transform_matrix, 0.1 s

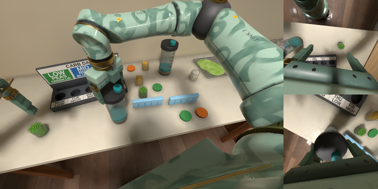R 429 -56 200, 1 0 -100, 52 -85 0, 96. L 426 218 260, 0 0 -100, 37 93 0, 110. Base. Head -26 51. Camera 126 -33 529, 57 -28 -78, -44 -90 0
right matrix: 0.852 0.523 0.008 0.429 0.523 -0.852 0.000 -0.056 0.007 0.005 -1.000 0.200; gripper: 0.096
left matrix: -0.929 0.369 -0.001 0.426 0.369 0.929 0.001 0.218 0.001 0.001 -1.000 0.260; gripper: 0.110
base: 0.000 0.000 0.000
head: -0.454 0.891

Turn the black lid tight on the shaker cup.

right matrix: 0.999 0.053 0.000 0.428 0.053 -0.999 0.001 -0.057 0.000 -0.001 -1.000 0.189; gripper: 0.086
left matrix: -0.929 0.369 -0.002 0.428 0.369 0.929 0.002 0.218 0.002 0.001 -1.000 0.259
